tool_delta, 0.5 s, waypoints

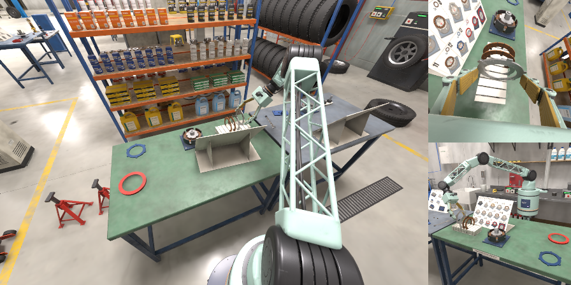R 210 723 1008, -64 76 -9, -37 -20 91, 127. Base. Camera 1712, 0 71 71, 100 0 0

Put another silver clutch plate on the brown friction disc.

R568519436509446492494 B500500500
